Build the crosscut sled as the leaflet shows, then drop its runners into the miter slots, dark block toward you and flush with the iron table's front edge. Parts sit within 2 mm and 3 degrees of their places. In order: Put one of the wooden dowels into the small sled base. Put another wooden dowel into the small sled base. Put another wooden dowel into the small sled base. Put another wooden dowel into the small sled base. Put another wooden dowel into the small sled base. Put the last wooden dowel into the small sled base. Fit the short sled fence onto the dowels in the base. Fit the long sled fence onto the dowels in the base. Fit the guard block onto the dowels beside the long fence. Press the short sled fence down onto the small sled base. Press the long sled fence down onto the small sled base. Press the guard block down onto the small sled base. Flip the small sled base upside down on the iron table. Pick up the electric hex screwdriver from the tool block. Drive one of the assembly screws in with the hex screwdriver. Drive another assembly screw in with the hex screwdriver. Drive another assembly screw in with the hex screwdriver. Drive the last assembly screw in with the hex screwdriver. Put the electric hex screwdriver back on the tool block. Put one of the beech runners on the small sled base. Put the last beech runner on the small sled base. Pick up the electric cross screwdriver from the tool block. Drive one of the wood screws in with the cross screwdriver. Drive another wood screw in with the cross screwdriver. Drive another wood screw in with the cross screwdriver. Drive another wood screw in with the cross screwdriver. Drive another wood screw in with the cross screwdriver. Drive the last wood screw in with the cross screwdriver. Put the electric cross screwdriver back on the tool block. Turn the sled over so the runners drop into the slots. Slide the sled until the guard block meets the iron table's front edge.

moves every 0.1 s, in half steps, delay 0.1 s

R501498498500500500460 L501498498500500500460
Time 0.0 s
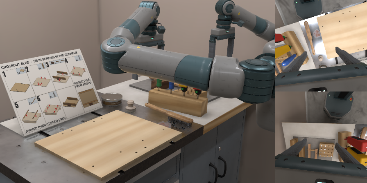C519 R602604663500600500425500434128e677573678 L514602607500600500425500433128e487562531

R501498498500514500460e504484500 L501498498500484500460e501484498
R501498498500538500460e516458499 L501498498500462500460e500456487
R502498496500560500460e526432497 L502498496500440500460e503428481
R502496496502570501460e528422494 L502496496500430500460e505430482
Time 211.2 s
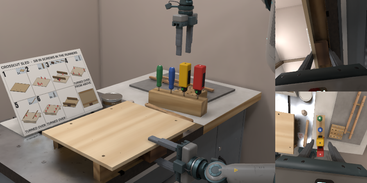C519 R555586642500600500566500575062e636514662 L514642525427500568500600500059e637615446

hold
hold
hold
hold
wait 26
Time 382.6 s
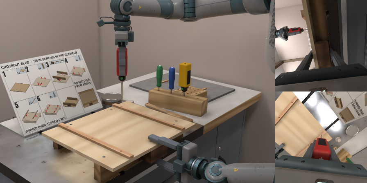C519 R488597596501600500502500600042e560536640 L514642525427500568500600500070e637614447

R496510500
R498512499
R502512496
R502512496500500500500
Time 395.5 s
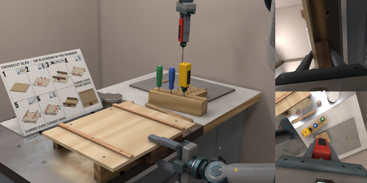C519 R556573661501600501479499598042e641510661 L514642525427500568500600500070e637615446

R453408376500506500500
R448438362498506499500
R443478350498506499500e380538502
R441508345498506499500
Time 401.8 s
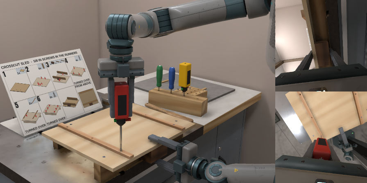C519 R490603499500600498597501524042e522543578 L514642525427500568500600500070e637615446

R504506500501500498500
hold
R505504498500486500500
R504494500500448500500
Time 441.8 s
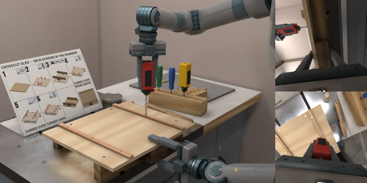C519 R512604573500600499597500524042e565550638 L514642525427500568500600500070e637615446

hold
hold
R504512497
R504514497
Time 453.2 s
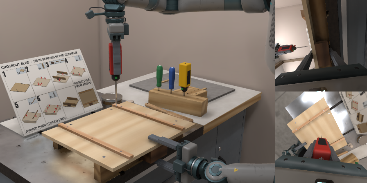C519 R483584549502600500488500599042e536526617 L514642525427500568500600500070e637615446

R427528365501520503500
R436532383501518503500
R448538407498514504500
R469544446498510504500
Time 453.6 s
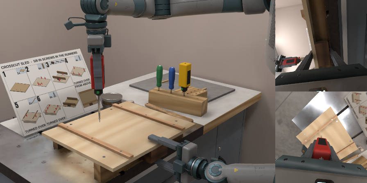C519 R470590526503600501499499600042e523528594 L514642525427500568500600500070e637615446

R487544478
R499530497
hold
hold
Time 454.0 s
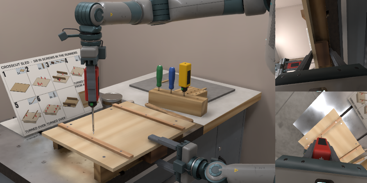C519 R467597522501600500503500600042e522532586 L514642525427500568500600500070e637615446

hold
hold
hold
hold
R504498502
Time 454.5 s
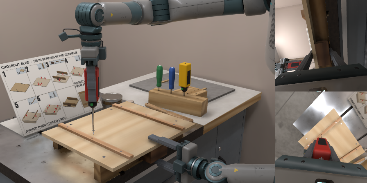C519 R467597522501600500503500600042e522533586 L514642525427500568500600500070e637615446

hold
R504498502
hold
hold
R498500499
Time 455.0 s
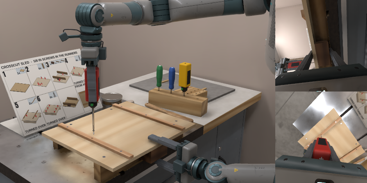C519 R467597522501600500503500600042e522533587 L514642525427500568500600500070e637615446

R494506499
R494510499
R498512499
R500512500
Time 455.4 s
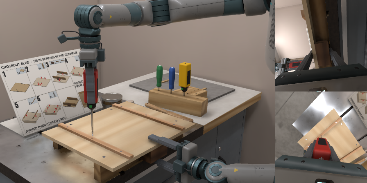C519 R466599522502600500503500600042e522534586 L514642525427500568500600500070e637615446

R503512499
R502512501
R503512499500504500500
R503508499500528500500
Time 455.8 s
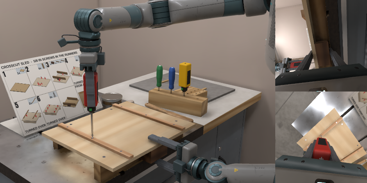C519 R466602522501600500503500600042e522535585 L514642525427500568500600500070e637615446

R502502496500556500500
R502498496502578501500
R502498496502586501500
R502498496502586501500
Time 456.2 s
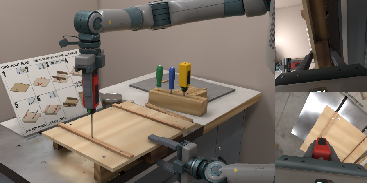C519 R466603522501600500535500594042e522537585 L514642525427500568500600500070e637615446

R502498496500586500500
R501498498500586500500
R501500498500586500500
R501500498500586500500
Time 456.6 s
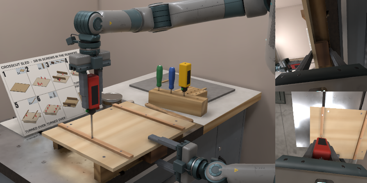C519 R466603521501600499577500564042e522539585 L514642525427500568500600500070e637615446

R501500498500582500500
R501500498501558498500
hold
R503500499
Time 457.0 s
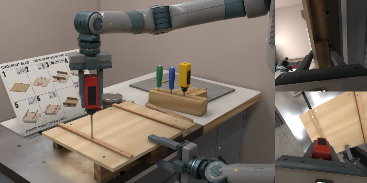C519 R465603521500600499597500525042e523541584 L514642525427500568500600500070e637615446

hold
R504500500500500500500
hold
hold
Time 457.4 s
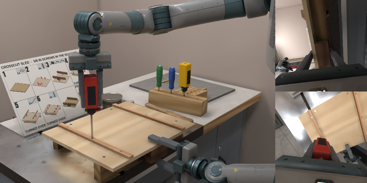C519 R465603521500600499597500524042e523541584 L514642525427500568500600500070e637615446

R503506499
R503512499
R503518499
R503522499
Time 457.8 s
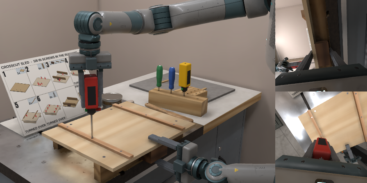C519 R465603521500600499597500524042e523541584 L514642525427500568500600500070e637615446

hold
R502522501
hold
hold
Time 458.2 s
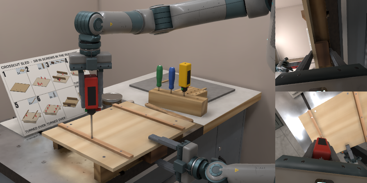C519 R465603521500600499597500524042e523541583 L514642525427500568500600500070e637615446

hold
hold
hold
hold
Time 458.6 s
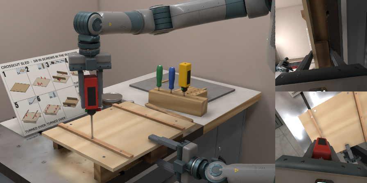C519 R465604521501600499597500524042e523541583 L514642525427500568500600500070e637615446

hold
hold
hold
hold
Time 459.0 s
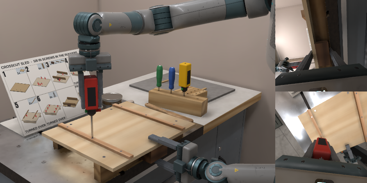C519 R465604521501600499597500524042e523541583 L514642525427500568500600500070e637615446

hold
hold
R504508502
R504500502
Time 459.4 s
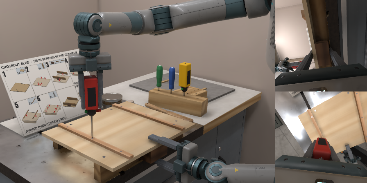C519 R465604521501600499597500525042e523541583 L514642525427500568500600500070e637615446

R502494501
R502488501
R502480501
R504474502
